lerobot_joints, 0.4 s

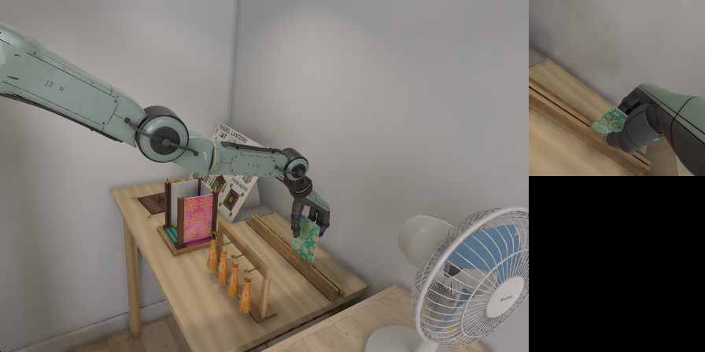R joints -36 53 28 5 -50 -10, 685 483 112, -7 -7 -99, 72 69 -10, 22, tips 19 36 149, 27 77 150, 5 77 150, -16 77 146. Torso joints 744. Base. Camera 672 -430 660, -12 91 -39, 98 18 10
{"j1.pos": -36.2, "j2.pos": 53.0, "j3.pos": 27.8, "j4.pos": 5.3, "j5.pos": -49.9, "j6.pos": -10.1, "grip.pos": 19, "thumb_x.pos": 19.2, "thumb_y.pos": 35.5, "thumb_z.pos": 149.1, "index_x.pos": 26.8, "index_y.pos": 76.8, "index_z.pos": 150.2, "middle_x.pos": 5.1, "middle_y.pos": 76.6, "middle_z.pos": 150.1, "ring_x.pos": -16.0, "ring_y.pos": 77.0, "ring_z.pos": 145.6, "t1.pos": 743.7, "forward.pos": 0.0, "left.pos": 0.0, "turn_left.pos": 0.0}

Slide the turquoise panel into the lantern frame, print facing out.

{"j1.pos": -36.2, "j2.pos": 52.5, "j3.pos": 29.6, "j4.pos": 5.2, "j5.pos": -51.2, "j6.pos": -9.9, "grip.pos": 19, "thumb_x.pos": 19.4, "thumb_y.pos": 35.4, "thumb_z.pos": 149.1, "index_x.pos": 26.8, "index_y.pos": 76.9, "index_z.pos": 150.2, "middle_x.pos": 5.1, "middle_y.pos": 76.6, "middle_z.pos": 150.4, "ring_x.pos": -16.0, "ring_y.pos": 76.5, "ring_z.pos": 145.6, "t1.pos": 704.1, "forward.pos": 0.0, "left.pos": 0.0, "turn_left.pos": 0.0}
